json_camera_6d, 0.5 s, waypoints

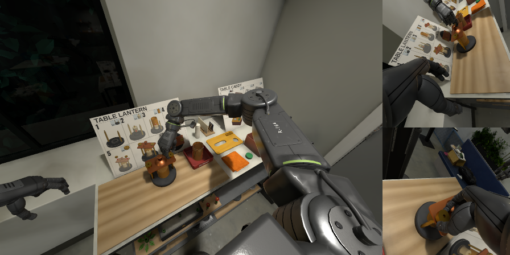R -91 119 569, 1 77 64, -50 56 -66, 11, tips 12 23 105, 13 57 106, 6 36 62, -8 34 55, -18 33 49. L -393 207 353, 1 77 64, -49 56 -67, 60, tips 13 -3 105, 20 -76 105, 5 -76 105, -9 -34 55, -18 -33 50. Base. Camera 591, 0 -77 -64
{"right": {"position": [-0.091, 0.119, 0.569], "rotation": [0.868, 0.314, -0.384, -0.496, 0.559, -0.664], "gripper": 0.011, "thumb": [0.012, 0.023, 0.105], "index": [0.013, 0.057, 0.106], "middle": [0.006, 0.036, 0.062], "ring": [-0.008, 0.034, 0.055], "little": [-0.018, 0.033, 0.049]}, "left": {"position": [-0.393, 0.207, 0.353], "rotation": [0.872, 0.309, -0.379, -0.489, 0.560, -0.669], "gripper": 0.060, "thumb": [0.013, -0.003, 0.105], "index": [0.020, -0.076, 0.105], "middle": [0.005, -0.076, 0.105], "ring": [-0.009, -0.034, 0.055], "little": [-0.018, -0.033, 0.050]}, "base": [0.000, 0.000, 0.000]}

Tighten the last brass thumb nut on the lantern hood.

{"right": {"position": [-0.091, 0.119, 0.569], "rotation": [0.492, 0.554, -0.671, -0.871, 0.318, -0.376], "gripper": 0.000, "thumb": [0.015, 0.041, 0.099], "index": [0.016, 0.035, 0.098], "middle": [0.006, 0.036, 0.056], "ring": [-0.008, 0.034, 0.051], "little": [-0.017, 0.033, 0.045]}, "left": {"position": [-0.392, 0.207, 0.353], "rotation": [0.872, 0.309, -0.379, -0.489, 0.559, -0.670], "gripper": 0.061, "thumb": [0.013, -0.003, 0.105], "index": [0.020, -0.076, 0.105], "middle": [0.005, -0.076, 0.105], "ring": [-0.009, -0.034, 0.054], "little": [-0.018, -0.033, 0.050]}, "base": [0.000, 0.000, 0.000]}
